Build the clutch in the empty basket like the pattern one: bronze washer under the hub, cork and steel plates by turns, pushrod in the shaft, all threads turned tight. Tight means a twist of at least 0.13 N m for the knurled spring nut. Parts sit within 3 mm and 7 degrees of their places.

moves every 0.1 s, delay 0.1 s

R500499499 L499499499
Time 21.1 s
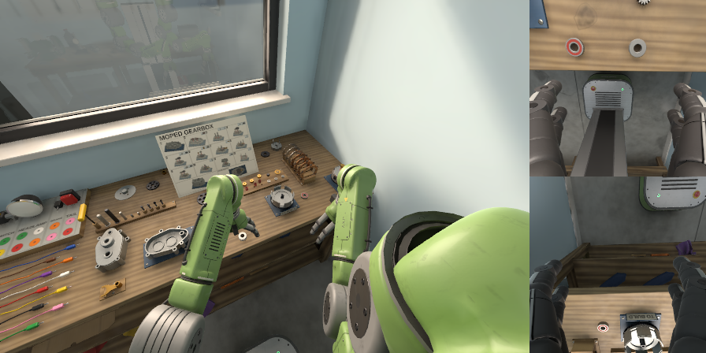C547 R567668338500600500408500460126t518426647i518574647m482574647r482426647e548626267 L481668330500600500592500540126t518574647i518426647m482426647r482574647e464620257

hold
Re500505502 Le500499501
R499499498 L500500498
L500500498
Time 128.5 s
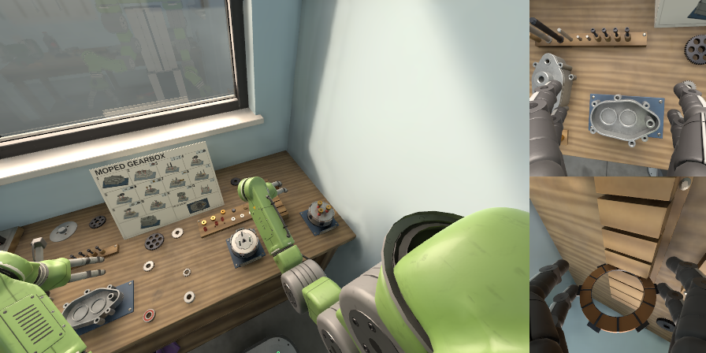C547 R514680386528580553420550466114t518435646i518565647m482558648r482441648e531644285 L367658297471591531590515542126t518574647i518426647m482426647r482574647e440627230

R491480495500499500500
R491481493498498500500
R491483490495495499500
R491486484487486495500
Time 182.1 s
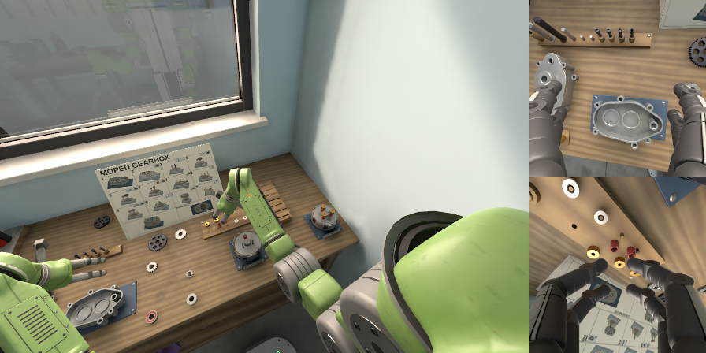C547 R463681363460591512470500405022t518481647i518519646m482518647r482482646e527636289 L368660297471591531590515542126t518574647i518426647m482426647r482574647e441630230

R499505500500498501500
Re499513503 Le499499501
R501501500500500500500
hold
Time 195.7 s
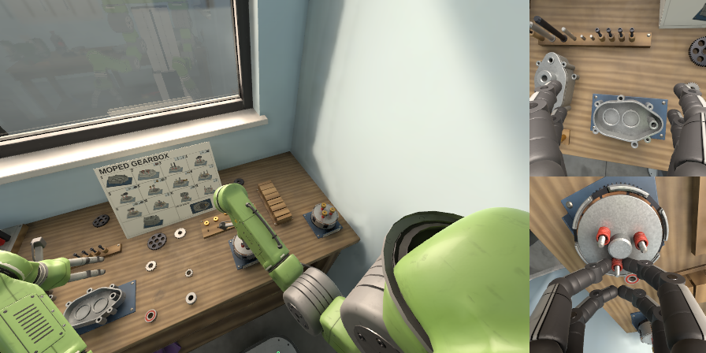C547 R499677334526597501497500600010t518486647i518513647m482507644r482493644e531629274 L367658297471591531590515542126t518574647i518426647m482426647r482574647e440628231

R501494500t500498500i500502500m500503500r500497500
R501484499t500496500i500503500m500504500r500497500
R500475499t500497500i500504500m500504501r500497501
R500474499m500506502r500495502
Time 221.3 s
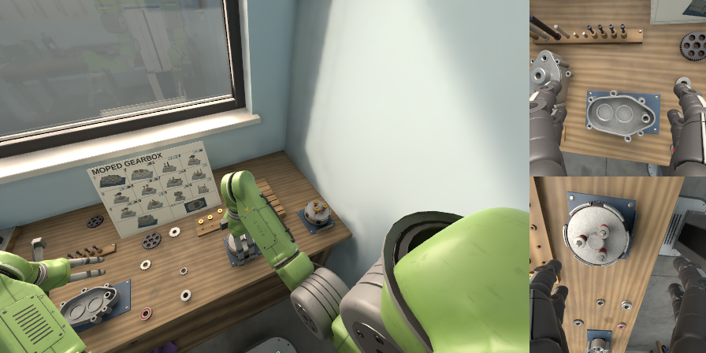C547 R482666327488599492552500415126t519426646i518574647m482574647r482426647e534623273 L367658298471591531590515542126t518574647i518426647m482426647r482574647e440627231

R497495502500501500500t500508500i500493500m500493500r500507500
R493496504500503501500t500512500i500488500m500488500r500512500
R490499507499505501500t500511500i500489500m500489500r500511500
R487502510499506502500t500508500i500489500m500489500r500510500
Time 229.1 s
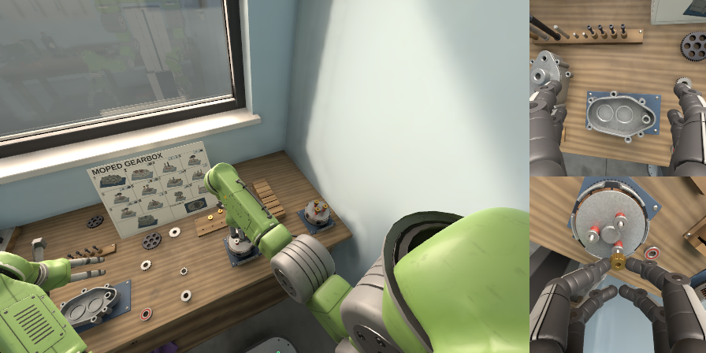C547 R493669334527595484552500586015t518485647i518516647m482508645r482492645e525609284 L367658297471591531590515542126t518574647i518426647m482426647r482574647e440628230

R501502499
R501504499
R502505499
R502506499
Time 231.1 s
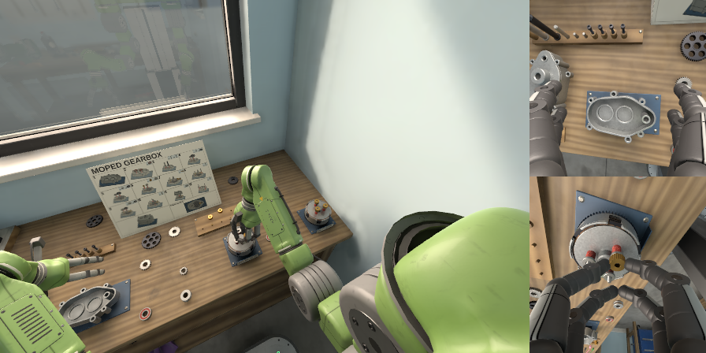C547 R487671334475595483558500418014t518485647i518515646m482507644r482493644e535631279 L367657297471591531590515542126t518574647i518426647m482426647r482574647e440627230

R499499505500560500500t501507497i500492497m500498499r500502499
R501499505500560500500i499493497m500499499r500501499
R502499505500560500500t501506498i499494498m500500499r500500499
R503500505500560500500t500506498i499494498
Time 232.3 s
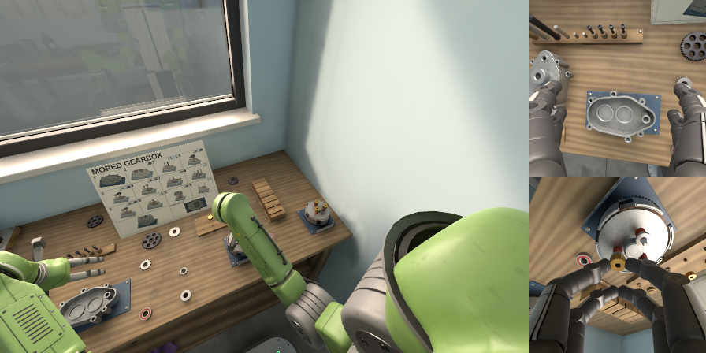C547 R492672340512595528409499542014t518486647i518516646m482507644r482494644e534643270 L367658297471591531590515542126t518574647i518426647m482426647r482574647e440627231

R505499495500560500500i499491497r500502499
R504499494500559500500i499491497
R503499493500559500500i499490497r500503499
R502500493500558500500t500508497i499489496m500496498r500504498
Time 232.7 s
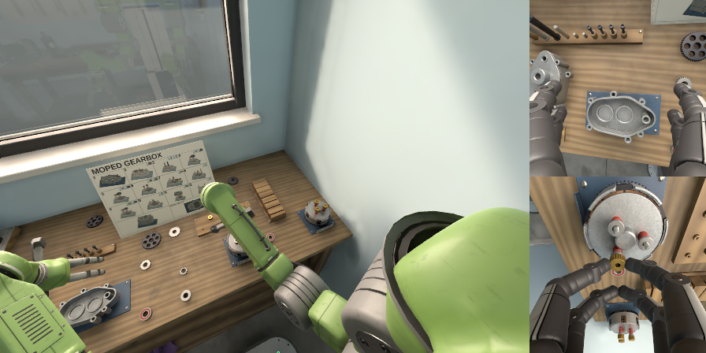C547 R494672337530595509474499597014t519485646i518516646m482507644r482493644e527633277 L367658297471591531590515542126t518574647i518426647m482426647r482574647e441627230

R501500494500549500500i499489496
R500500496500537500500i499489496
R500499497500521500500i499489496
R501499498t500507497i499490496m500498499r500502499
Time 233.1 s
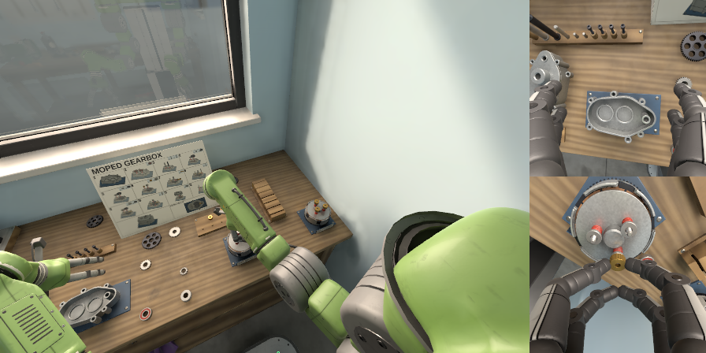C547 R493672335529595488539500592014t518486646i518516646m482507643r482494644e524620283 L367658297471591531590515542126t518574647i518426647m482426647r482574647e441627230

Rt500505499i499494498m500501501r500499501
Rt500504499i499495498m500502501r500498501
Rt500503499i499496499
R501500500500497500500t500501499i500498499m500500499r500500499
R502499500500492500500t500500499i500499500m500499499r500501499
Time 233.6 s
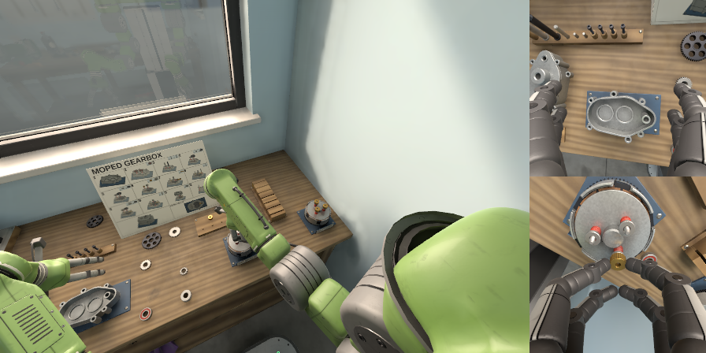C547 R493672335529595488538500592016t518485647i518516647m482508644r482492644e524620283 L367658297471591531590515542126t518574647i518426647m482426647r482574647e441627230

R502498501500480501500t500499500i500501500m500500499r500500499
R502496502500468501500t500498500i500502500m500502500r500498500
R502496504500455500500t500498500i500502500m500503500r500497500e507502485
R500496504500445500500t500496500i500504500m500507501r500493501e511503481
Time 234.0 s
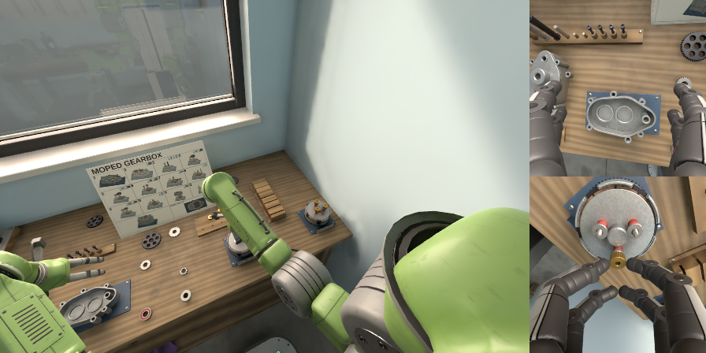C547 R494671336531595499505500600019t518483647i518518647m482509644r482492644e525621280 L367658297471591531590515542126t518574647i518426647m482426647r482574647e441627230

R499497505500442500500i500502500m500508502r500491502e515506479
R498499504500441500500m500508502r500492502e518512479 Le499500501
R497500504500441500500m500506502r500494502e520514480 Le499498501
R496500503501441500500
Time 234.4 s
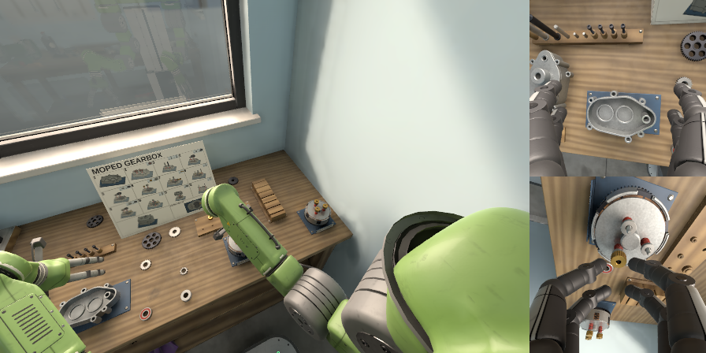C547 R493670339521595522428500569025t518480647i518520647m482517645r482483646e531623272 L367657297471591531590515542126t518574647i518426647m482426647r482574647e441626231

R496499502501442500500m500502501r500498501
R496499501500442500500
R495500499500441500500m500501500r500499500
R495500498500441500500
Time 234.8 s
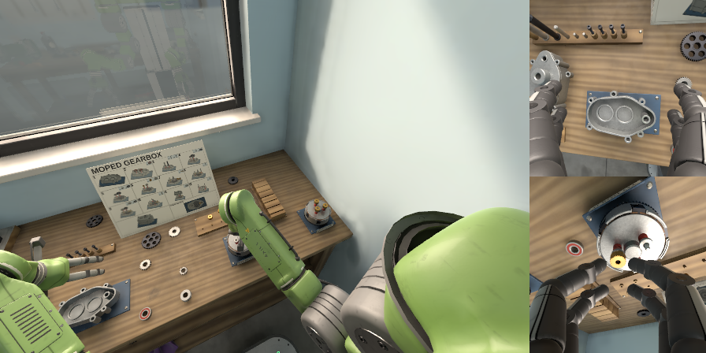C547 R489669340497595531400500491025t518480647i518520647m482520647r482480647e539626264 L367657297471591531590515542126t518574647i518426647m482426647r482574647e440626231

R496500497500441500500
R496499496500441500500
R497500494500441500500
R498500494500441500500
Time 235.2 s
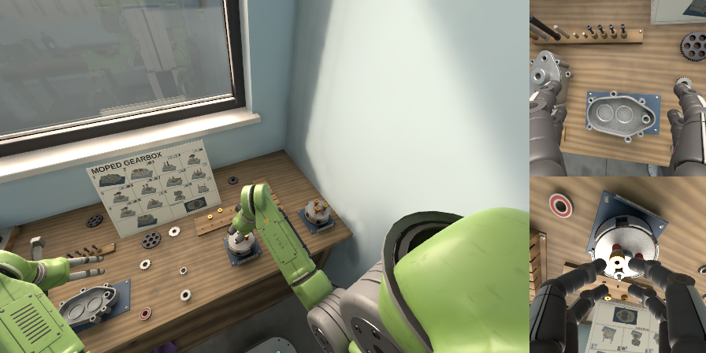C547 R487669339475595518442500419025t518480647i518520647m482520646r482480646e542625263 L367657297471591531590515542126t518574647i518426647m482426647r482574647e440626231

R500499494500440500500
R501499494500440500500
R502499493500441501500
R503499494500441501500
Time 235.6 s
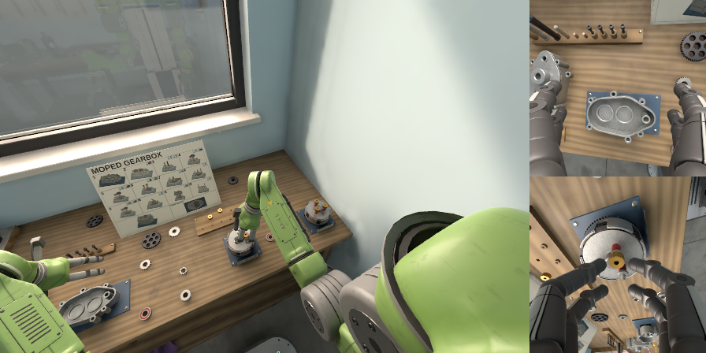C547 R486670335470595492524499403025t518480647i518520647m482520646r482480646e539621270 L367657297471591531590515542126t518574647i518426647m482426647r482574647e440626230

R504499495500441500500
R505499495501440500500
R506499496501440500500
R506500497500440500500
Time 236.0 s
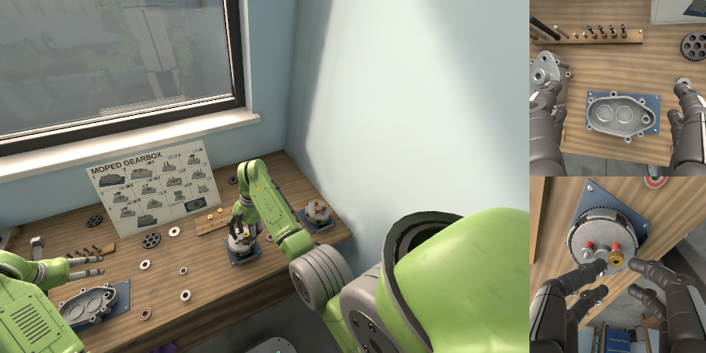C547 R489669333490595471594500465025t518480647i518520647m482520646r482480646e532611283 L367657297471591531590515542126t518574647i518426647m482426647r482574647e441626230

R506500498500441500500
R507500500500441500500
R507501501500440500500
R506502502500442500500
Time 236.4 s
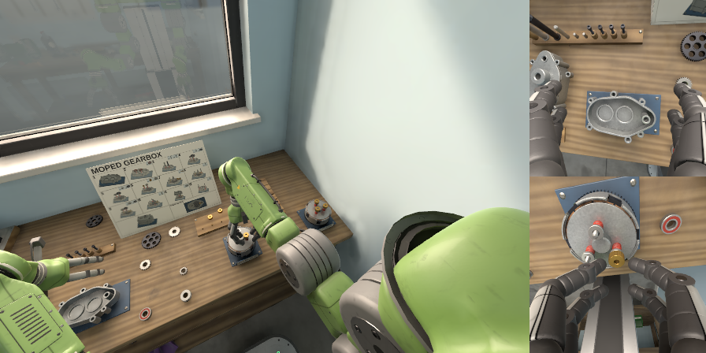C547 R491670333513595471592499539025t518480647i518520647m482520646r482480646e527607286 L367657297471591531590515542126t518574647i518426647m482426647r482574647e441626230

R504503502500452500500
R503503501500464501500
R502502501500479501500
hold
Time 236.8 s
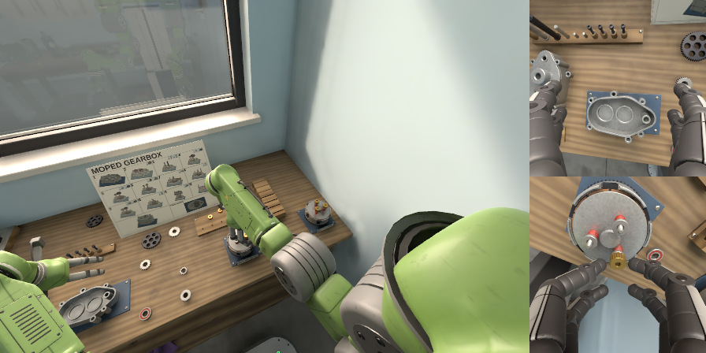C547 R493671334527595484551500586025t518480647i518520647m482520646r482480646e525607284 L368657297471591531590515542126t518574647i518426647m482426647r482574647e441626230

hold
hold
R500500501500501500500t500505500i500495500m500495500r500505500
R500499501500504500500
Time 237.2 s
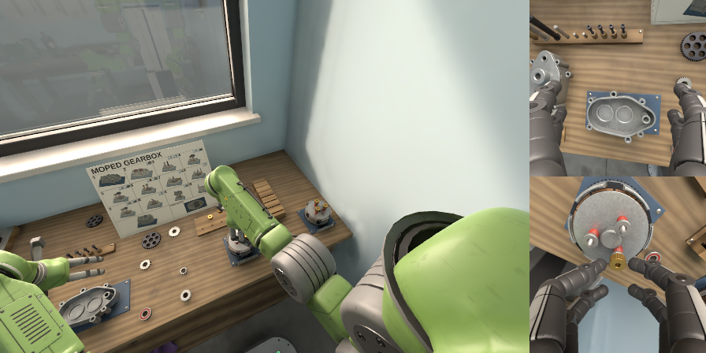C547 R493671334527595485549500587024t518480647i518520647m482520646r482480646e525607283 L367657297471591531590515542126t518574647i518426647m482426647r482574647e441626230

R500499500500512500500t500505500i500495500r500505500
R500500498500523500500t500501500i500499500m500499500r500501500
R498500497500539500500t500509496i500488495m500489496r500511496
R496499496500553500500t500515493i500479490m500480491r500519491
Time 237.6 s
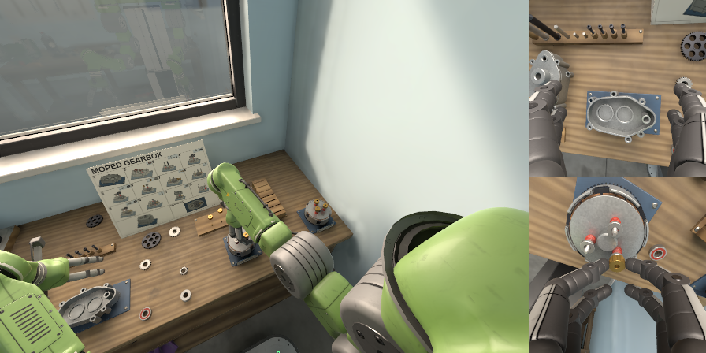C547 R492671334523595479569500573017t518484647i518516647m482516646r482485646e524608285 L367657297471591531590515542126t518574647i518426647m482426647r482574647e441626230

R496499497500559500500t500517493i500476489m500479490r500521490
R496499497500560500500t500518492i500475488m500484492r500516492
R496499498500560500500t500517493i500477490m500487494r500513494
R495500500500561500500t500515493i500478490m500488494r500512494e516520488
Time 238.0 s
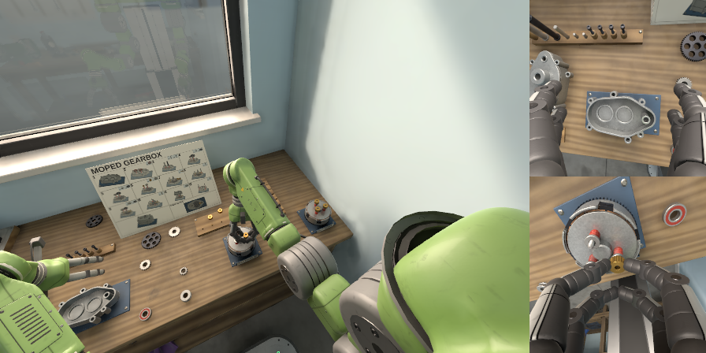C547 R489671333499595469600500496012t518486646i518514646m482506642r482495642e528615286 L367657297471591531590515542126t518574647i518426647m482426647r482574647e441626230

R495500502500561500500t500514494i500479491m500490495r500511495
R495499503500561500500t500513495i500481492m500491496r500509496
R496500503500561500500i500482492m500492496r500508496
R497500505500561500500t500512495i500482493m500493497r500508497
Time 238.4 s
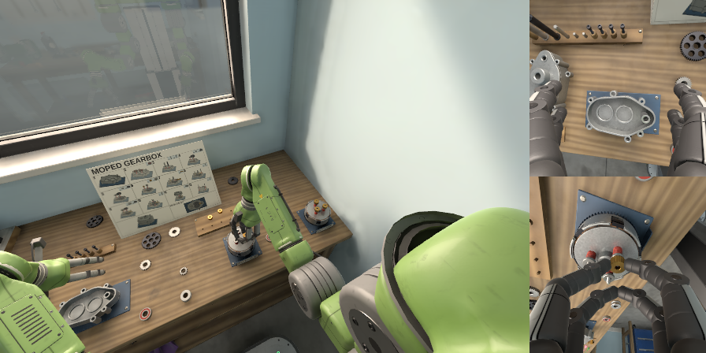C547 R486672335476595481561500420012t518486646i518515646m482506643r482494643e534627280 L367657297471591531590515542126t518574647i518426647m482426647r482574647e440626230

R498499505500561500500t500511495i500483493r500507497
R499499505500560500500t500510496i500484494m500494498r500506498
R500500506500560500500i500485494m500495498r500505498
R502500506500561500500t500510496
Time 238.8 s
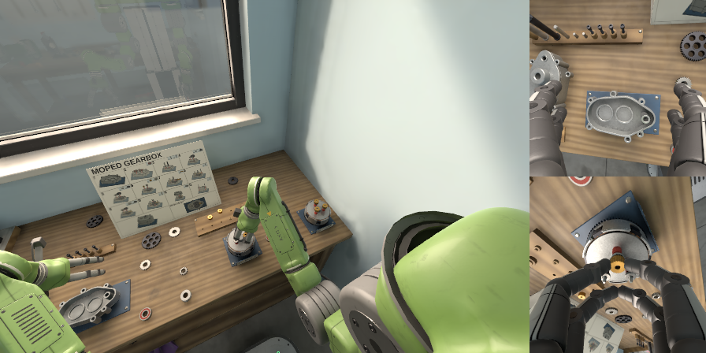C547 R486672338470595506478499403013t518486646i518515646m482506643r482494643e538638271 L367657297471591531590515542126t518574647i518426647m482426647r482574647e440626230

R503500505500561500500t500509496i500486495m500496498
R504500505501561500500r500504498
R504499504501561499500i500487495
R505499503500561499500
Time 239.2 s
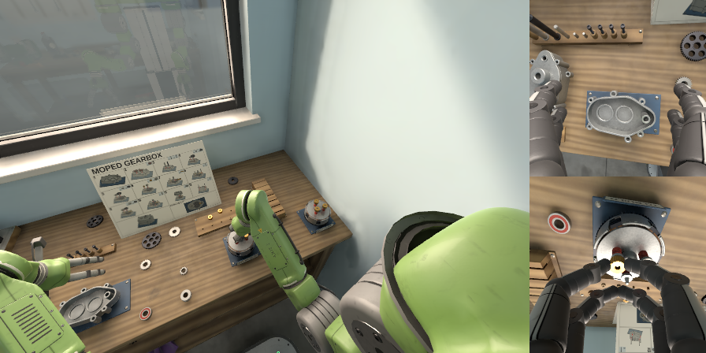C547 R488672340486595527410499456013t518486646i518515646m482506643r482494643e539643266 L367657298471591531590515542126t518574647i518426647m482426647r482574647e440626231

R506500502500560500500t500510496i500485494r500505497
R506499500501561500500m500494497r500506497e483492514
R506499499501561499500e480488516 Le499504501
R505499498500561499500t500511496i500484494r500506497
